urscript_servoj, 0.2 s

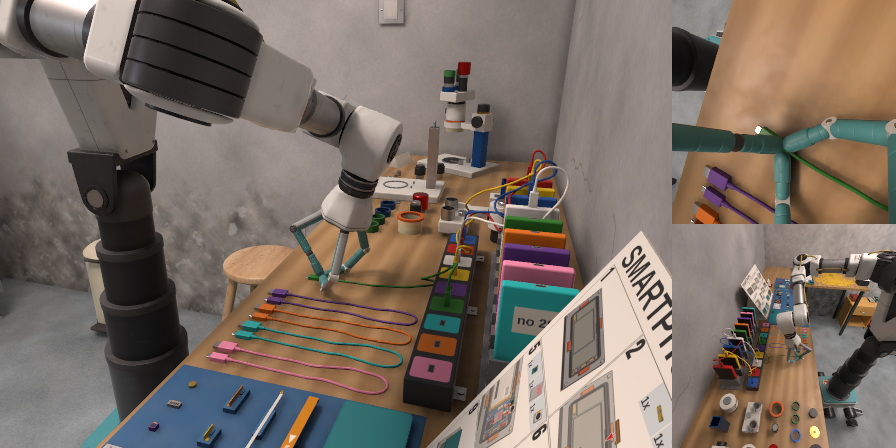R joints 84 28 -108 114 96 -71 95, 383 -7 -15, -33 7 -94, 92 -20 -34, 4, tips 0 -8 165, 6 2 166, -9 4 167. Torso joints 376. Base. Camera 611 -766 409, -23 90 -36, 97 25 -1
servoj([1.4742, 0.4884, -1.8857, 1.9891, 1.6703, -1.2333, 1.6595])
rq_move(250)
set_thumb([0.000, -0.008, 0.165])
set_index([0.006, 0.002, 0.166])
set_middle([-0.009, 0.004, 0.167])
set_torso([0.376])
set_base([0.000, 0.000, 0.0000])

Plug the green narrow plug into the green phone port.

servoj([1.4911, 0.4957, -1.8727, 2.0054, 1.6879, -1.2463, 1.6660])
rq_move(255)
set_index([0.002, 0.001, 0.164])
set_middle([-0.004, 0.002, 0.165])
set_base([0.000, 0.000, -0.0001])
